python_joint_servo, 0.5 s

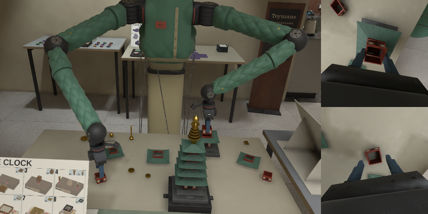R joints 75 39 -113 78 83 -55 -72, 824 -301 59, 0 0 -100, 90 44 0, 64. L joints 82 51 -126 124 55 -63 -6, 533 236 144, 6 5 -100, -100 4 -6, 50. Torso joints 842. Base. Camera 1816 -12 889, -90 -1 -44, -2 100 3
right.servo_j([1.304, 0.682, -1.978, 1.364, 1.452, -0.964, -1.262])
right.gripper.move(0.064)
left.servo_j([1.438, 0.884, -2.191, 2.167, 0.957, -1.097, -0.113])
left.gripper.move(0.050)
torso.move(0.842)
base.move(0.000, 0.000, 0.000)

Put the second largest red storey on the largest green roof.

left.servo_j([1.426, 0.883, -2.193, 2.153, 0.948, -1.087, -0.116])
left.gripper.move(0.040)
